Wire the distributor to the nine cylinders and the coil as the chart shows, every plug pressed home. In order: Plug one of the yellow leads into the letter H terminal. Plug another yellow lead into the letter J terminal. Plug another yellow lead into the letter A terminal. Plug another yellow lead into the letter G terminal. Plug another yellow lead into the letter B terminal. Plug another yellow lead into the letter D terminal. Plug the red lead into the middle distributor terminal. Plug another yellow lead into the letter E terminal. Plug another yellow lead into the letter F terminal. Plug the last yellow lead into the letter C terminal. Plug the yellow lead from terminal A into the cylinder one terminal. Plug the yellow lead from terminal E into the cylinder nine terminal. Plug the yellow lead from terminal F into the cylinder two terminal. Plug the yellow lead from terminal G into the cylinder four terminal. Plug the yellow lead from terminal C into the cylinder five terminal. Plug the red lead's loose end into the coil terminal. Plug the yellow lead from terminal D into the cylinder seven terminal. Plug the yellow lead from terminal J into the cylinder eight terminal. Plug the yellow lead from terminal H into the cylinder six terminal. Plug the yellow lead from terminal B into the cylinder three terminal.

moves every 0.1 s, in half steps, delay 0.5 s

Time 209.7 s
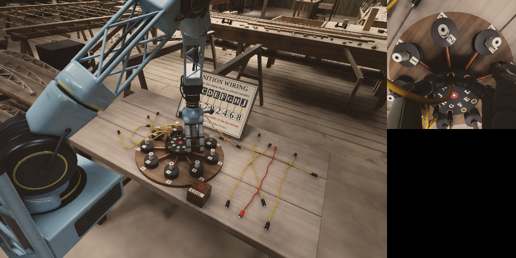C534 R509668476506600498512497401007t500483657i530595676m500513660r470594676e494506408

hold
hold
R501510501
R500514500
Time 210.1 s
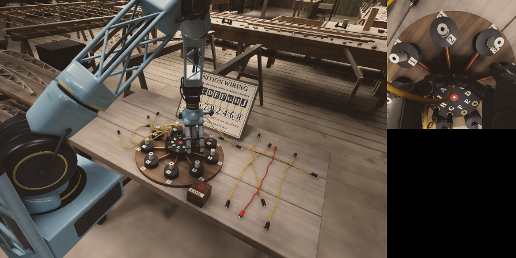C534 R509670476506600498512497401007t500483657i530595676m500513660r470594676e494507409

hold
Rt500514493m500472480
R503506500e497502506
R503500500
R501498501
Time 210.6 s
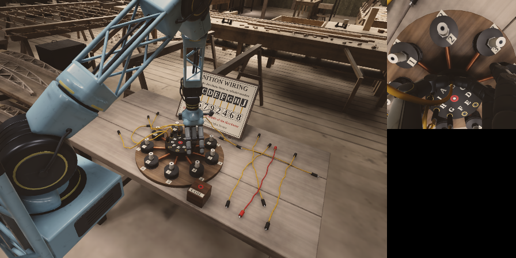C534 R509670476507600498512497401008t500483657i530595676m500514659r470594676e494508410

hold
hold
Rt500507497m500484491
Rt500499500m500499500
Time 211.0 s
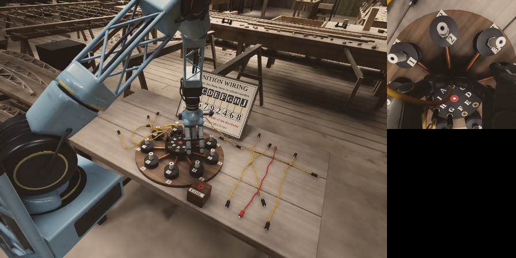C534 R509670476506600498512497401008t500483657i530595676m500514659r470594676e494508410

Rm500500501
Rm500501500
Rt500499499
R501502499m500500499
Rt500495500i500502499m500504499r500502499
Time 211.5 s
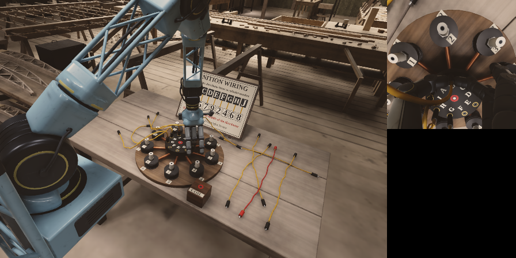C534 R509670476506600498512497401008t500482657i530595676m500514660r470594676e494507410

Rt500493501i500515492m500508500r500515492
Rt500492501i500520488m500508500r500517491
Rt500497500i500520487m500504500r500517490
Rt500501500i500516489r500515490
Rt500502500i500511491m500499500r500513490
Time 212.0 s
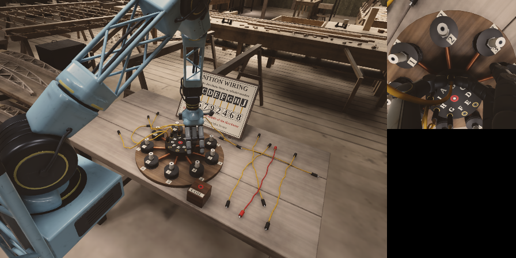C534 R509670476506600498512497401012t500480657i530595676m500516660r470594676e494507410

R497496500i500507494r500510492
R490492498i500504497r500506495
R484482498
R479474498
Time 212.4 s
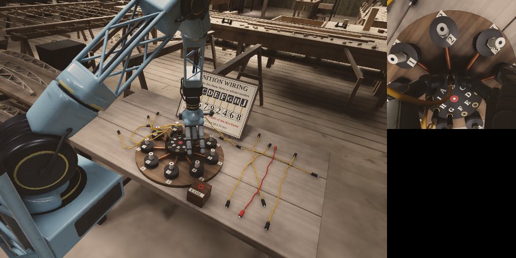C534 R509670476506600498512497401026t500474657i530614665m500523660r470612667e494507410

R476462498
R473452495
R480446497
R490448498
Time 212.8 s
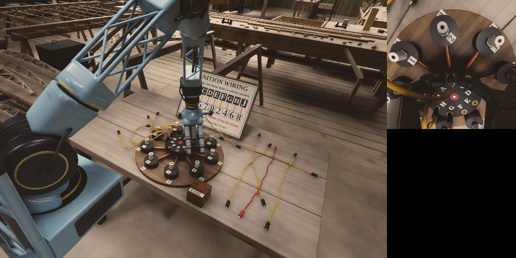C534 R508669476506600498512497401024t500475658i530624657m500522660r470624657e493507410

R497446500
R500438500
R501428499
R503420497e475462463
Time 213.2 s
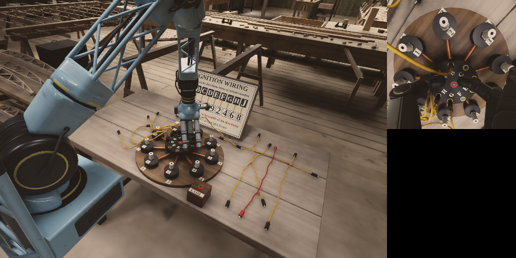C534 R504661475507600498512497401023t500475658i530625657m500522660r470625657e489501407

R504428490503496497500
R512442478509490492500
R522464462516484485500
R532484450524480479500
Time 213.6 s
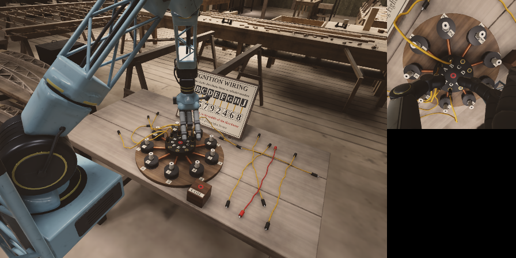C534 R503648475507600498512497401023t500476658i530625657m500522660r470625657e486494400

R532500444524480479500
R529508447522482482500
R529514452520484486500
R523516458517486489500
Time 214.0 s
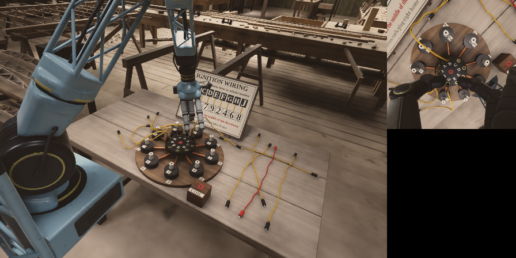C534 R505634472511599503517501402023t500475658i530625657m500522660r470625657e480485391

R519510468511490492500
R510508479507494496500
R509510483506496497500
R510510482504496496500
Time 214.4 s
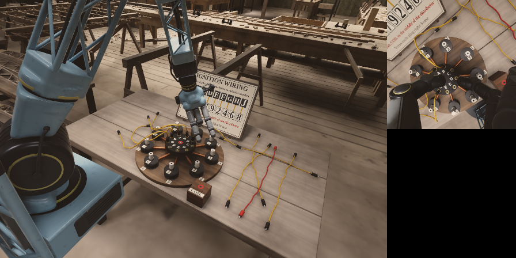C534 R512634461523595522532514406023t500476658i530624657m500522660r470625657e471476381

R509506483503496497500
R510506482503494497500
R513508479506496497500
R510508485506496497500
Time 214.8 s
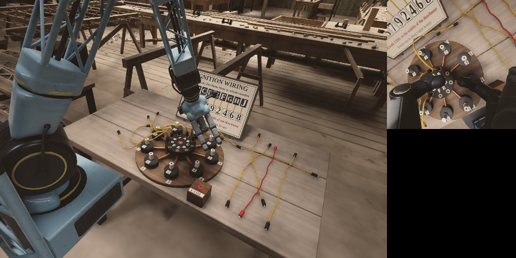C534 R515636455525591532540520410023t500476658i530624657m500522660r470625657e465474382

R509506486504496496500
R519512471504492496500e507508513
R536530443507484496500e537518512
R551546418507478496500e568532513
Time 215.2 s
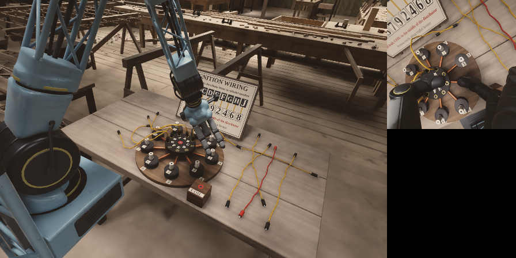C534 R517638452526590535543522412023t500476658i530624657m500522660r470625657e459474389

R557554406501474499500
R554556406493472501500
R551558409484472504500
R548556415476474504500
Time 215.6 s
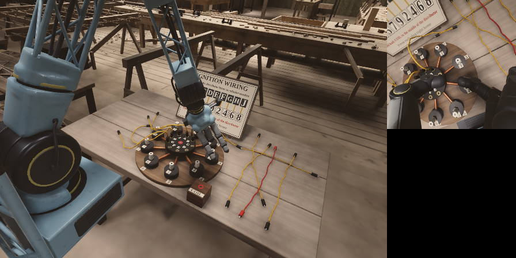C534 R521641446526588541549524416023t500475658i530624657m500522660r470625657e456475394

R547552422469476505500
R542550432465480504500e526542542
R538546438462482501500e510546565
R532540450462484501500
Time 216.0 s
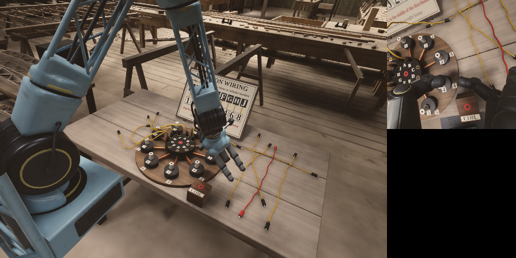C534 R532652427517588544565523427023t500476658i530624657m500522660r470625657e473483395

R526534458465488498500
R522530465468490498500
R516524473473492498500
R512518483479496498500
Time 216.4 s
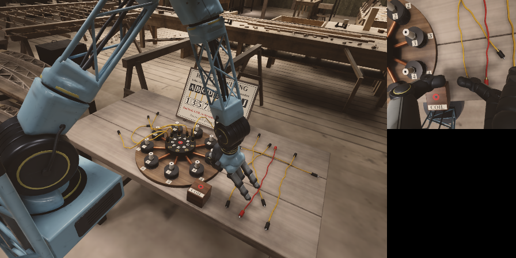C534 R541664410508596526576511436023t500476658i530624657m500522660r470625657e484491398

R507514490486498497500
R503512497
R500514500
R500514500
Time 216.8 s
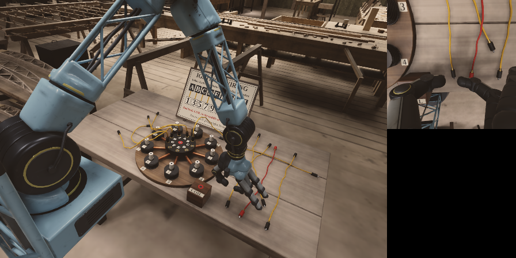C534 R546671400506600503582496443023t500476658i530624657m500522660r470625657e484501413

R500510500
R500504500
hold
R500500500
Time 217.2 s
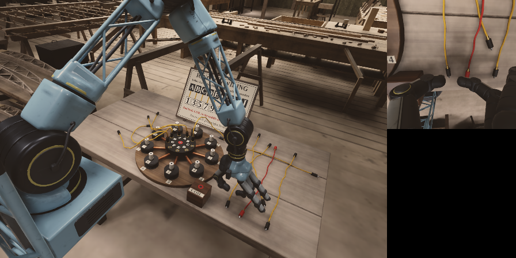C534 R548674398507600495583491444023t500476658i530624657m500522660r470625657e482507422

hold
hold
R499510499500504500500
R496520499499510501500
R494528497499520501500
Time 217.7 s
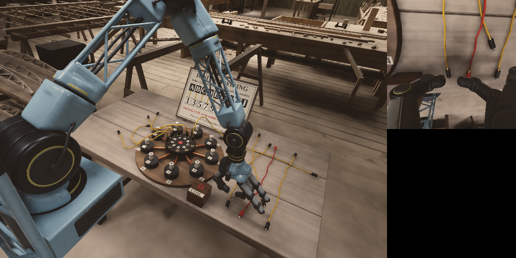C534 R548676398508600495583491445023t500476658i530624657m500522660r470625657e483509422

R492532497499526501500
R493532496499524501500
R494530497499518501500
R497530500
R499532501
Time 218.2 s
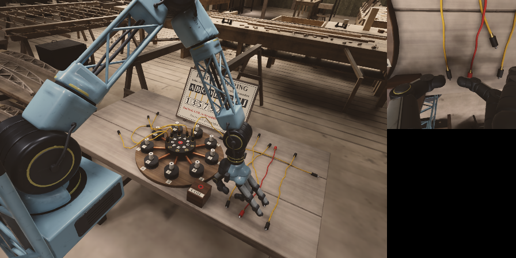C534 R547679398507600494580491440023t500476658i530624657m500522660r470625657e484511423

R500526500e514518503
R500520500
R500510500
hold
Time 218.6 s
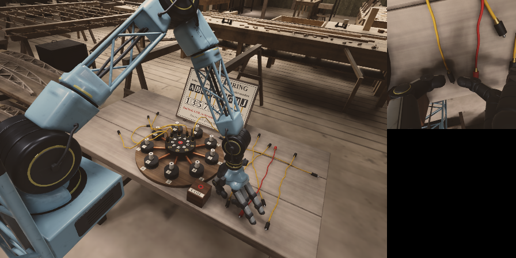C534 R546685397505600492569491428023t500476658i530624657m500522660r470625657e486517428

R501504499t500499502
hold
Rm500499500
Rt500503501m500495500
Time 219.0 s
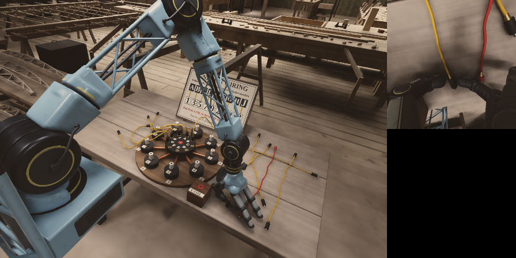C534 R546690397505600492569491429022t500476656i530624657m500522660r470625657e488521428

hold
Rt500503501m500495500
Rt500503501m500495500
Rm500495500
Rt500503501m500495500
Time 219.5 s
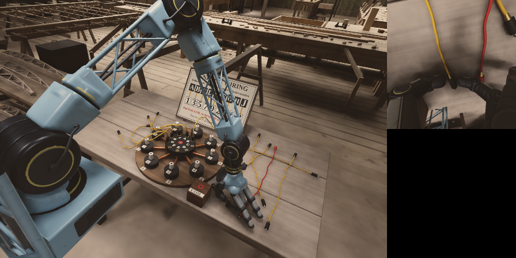C534 R546690397504600493569492428022t500476657i530624657m500522660r470625657e489521428

Rt500501500m500495498r500499501
Rt500507496i500496503m500486491r500495504
Rt500513493i500493506m500477484r500493506
Rt500514492i500493506m500477484r500493506
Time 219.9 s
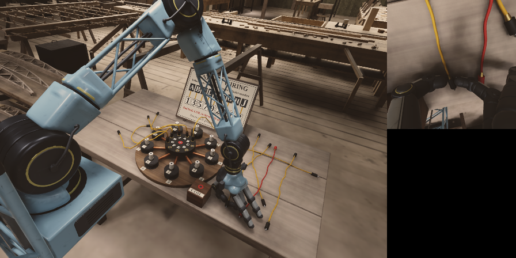C534 R546690397504600493569492428013t500480657i530624657m500516660r470625657e489521428

Rt500516493i500492506m500477486r500492506
R500498500i500492506r500492506
R500492500i500492506r500492506
R501488499i500492505r500492505
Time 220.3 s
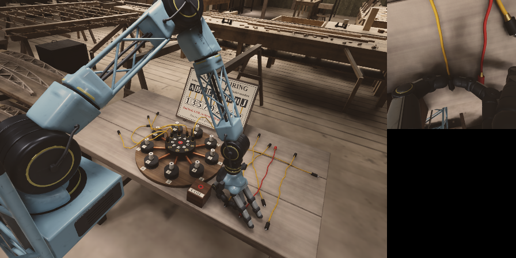C534 R546690397504600492569491428009t500481656i530624658m500513659r470623658e489521428

R503476500t500514492i500492505m500476484r500492505
R503464503
R506454506i500493504r500494503
R511448512
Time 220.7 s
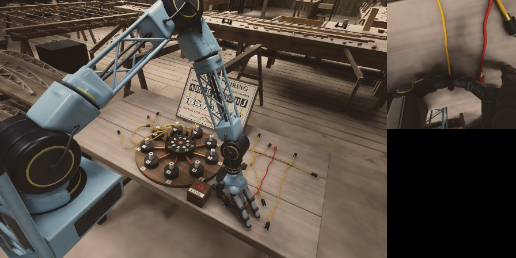C534 R546690397505600492569491429006t500483656i530613666m500512659r470613667e489521428

R521442522i500495503r500495502
R531438532i500496502r500495502
R544428543501500499500r500495502e460488516
R554422551503498497500
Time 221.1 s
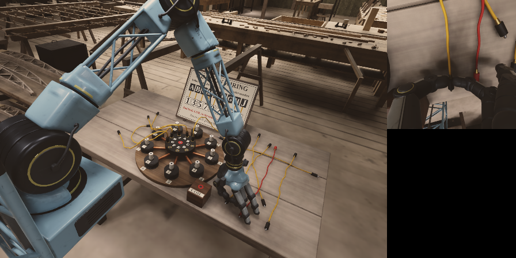C534 R546684398505600492569491429006t500483656i530605672m500512659r470605672e486518428

R558418555504494496500
R556416555507492493500
R549410550510492490500
R543404545513490490500e477452470
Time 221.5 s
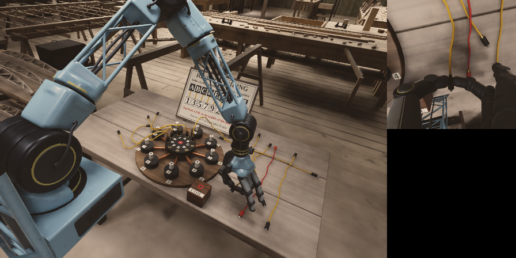C534 R552671403505600492569491429006t500483656i530599675m500512659r470598675e478513430

R539400543514488489500t500514491i500499500r500499501
R536400543517486486500
R532400542520486486500
R533398540520484486500i500498501
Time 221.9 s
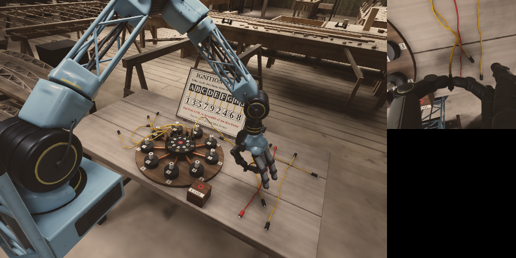C534 R564653414509600497572491431006t500483656i530598676m500512659r470596676e471508430

R535400542523484486500e488448436
R533402540524484485500e493454435
R532404539526482486500e497456433
R530404537527480485500e503462434
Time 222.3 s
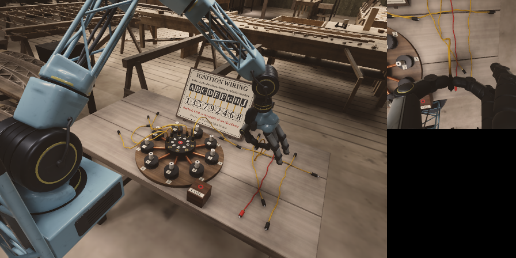C534 R572632424518598509577492437006t500483656i530596676m500512659r470595676e466497422

R529406536529482486500
R525414532530482488500
R512434516528482489500
R497462497528482489500
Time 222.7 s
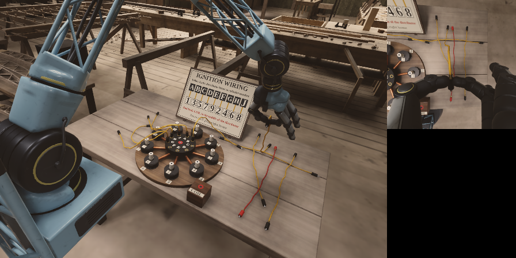C534 R579614432525594525583493444006t500483656i530595676m500512659r470595677e463486409

R472494474530482491500
R451518452531482492500
R439538437533480494500
R432548429533480494500
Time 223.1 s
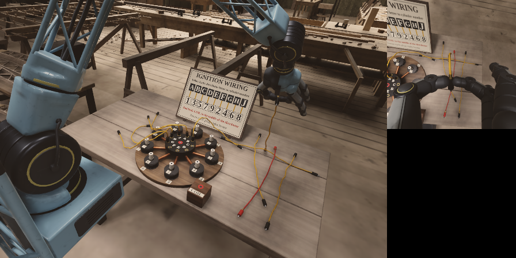C534 R585592441529583549590494456006t500483656i530595677m500512659r470595677e464479396

R431552428533480494500e547514471
R428550428534480495500
R428550428533480496500
R429552427533482499500
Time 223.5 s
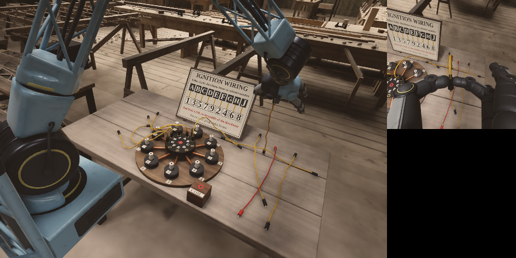C534 R578591435527568568594495468006t500483656i530595677m500512659r470595677e466475383

R428552425531482501500
R426554426530480502500
R426554426530480502500
R428554428527482502500
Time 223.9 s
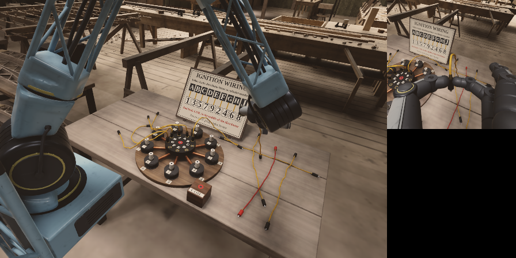C534 R563600421519549585598496480005t500483656i530595677m500512659r470595677e474476375

R432556435524486502500e595580466
R436560451523486503500
R448570475520486503500
R459582495518488505500
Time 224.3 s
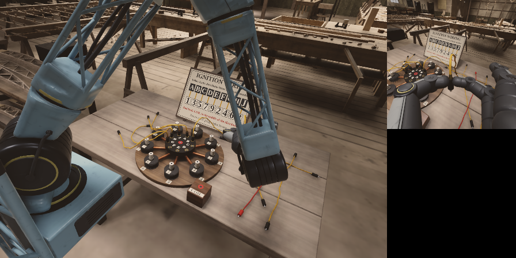C534 R548610406509530595600497492005t500483656i530595677m500512659r470595677e492485369

R463596513515490505500e581606458
R463604525513490504500e572604431
R464596529508494503500e558594447
R464582532504496501500e544588488
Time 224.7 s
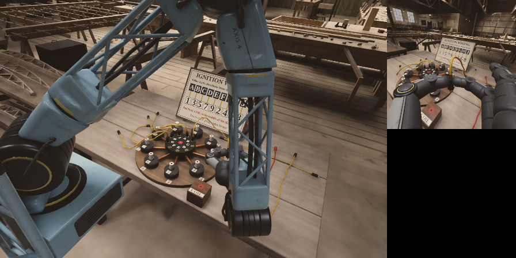C534 R534621394500513599600498501005t500483656i530595677m500512659r470595677e511501362

R467568535503498500500e534572515
R470558529e525560517
R477548519
R486542514
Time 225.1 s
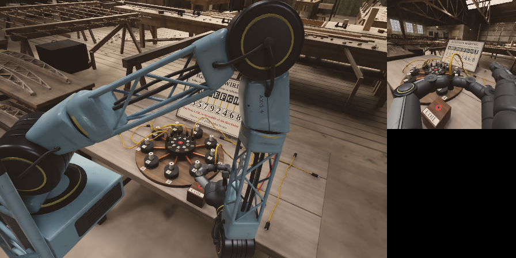C534 R526641397492502600600500508005t500483656i530595677m500512659r470595677e528523353

R493538507
R496534504
R499526501
R499518501
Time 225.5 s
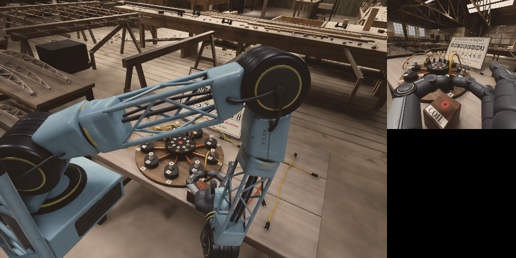C534 R519655404491499600600500509005t500483656i530595677m500512659r470595677e536540352

R500510500
hold
hold
Rm500476485
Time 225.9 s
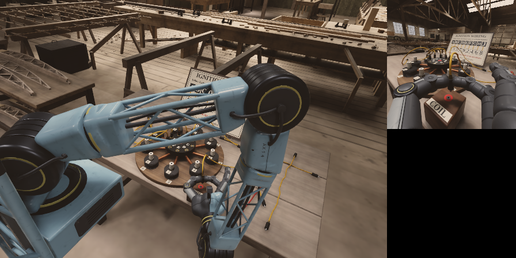C534 R518663406491500600600500509005t500483656i530595677m500512659r470595677e539548353

hold
R500504500
R500506500
R500506500
hold
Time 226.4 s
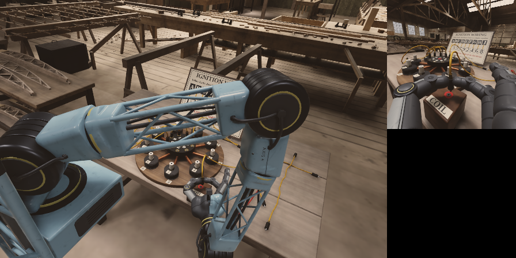C534 R518665406491500600600500509005t500483656i530595677m500512659r470595677e540551353

hold
hold
R497504503499500504500
R494508506498500507500
R494508506498500507500
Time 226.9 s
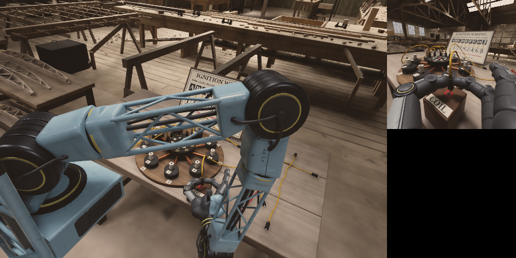C534 R518666406491500600600500509005t500483656i530595677m500512659r470595677e540552353

R497508503
R499508501501500501500
R500508500
R500510500
R500512500
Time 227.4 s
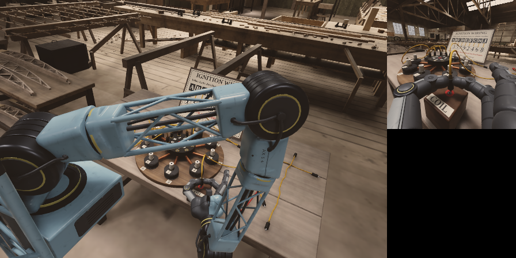C534 R517667406491500600600503509005t500483656i530595677m500512659r470595677e540552353

R500514500
R500516500
R500516500
R500512500
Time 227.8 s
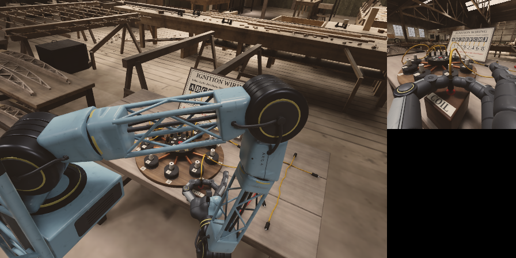C534 R517668407491500600600505509005t500483657i530595677m500512659r470595677e541555353

Re501508510
R499510501
Rm500476483
hold
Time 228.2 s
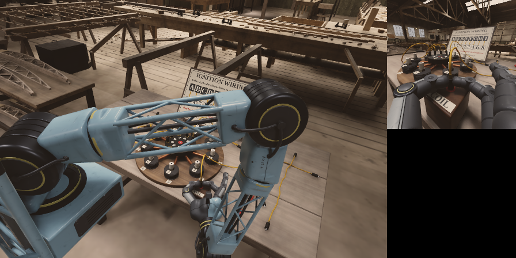C534 R517670407491500600600505509005t500483657i530595677m500512659r470595677e541557353

hold
R499504501t500507496m500487492
R499500501t500500501m500499500
Rt500499500m500500501
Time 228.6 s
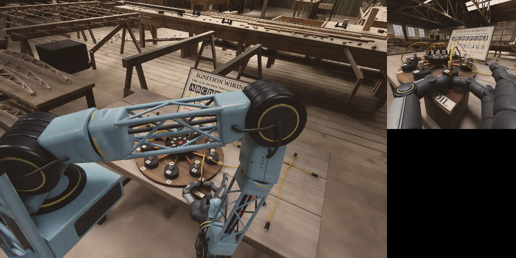C534 R517671406491500600600504509005t500483656i530595677m500512659r470595677e541557354

R499500501499500501500t500499500m500501500
R499500501494500500500t500499500
R497500503487498498500t500499499m500501499
R497500503482498498500t500495500i500502499m500505500r500502499
R500500503477500497500t500490502i500516491m500511500r500516491
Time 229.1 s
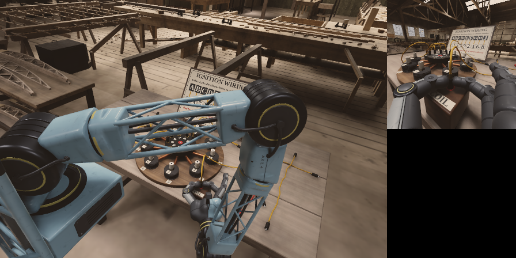C534 R517671406491500600600504509006t500483657i530595677m500512659r470595677e541557354

R501498501472500497500t500491501i500519489m500513500r500517491
R500498500468498495500t500495501i500519488m500508500r500516490
R500500503462498495500i500516489m500502500r500515489
R500500503456498495500i500512491r500512491
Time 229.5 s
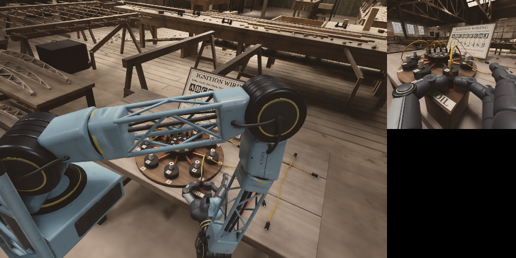C534 R517671406491505599599505509010t500481657i530595677m500514660r470595677e540554355

R499498504452498493500i500508493r500510492
R499498504449498493500r500505495e421402588
R499500501449498493500i500503497r500502498
R500500503449498493500r500504496
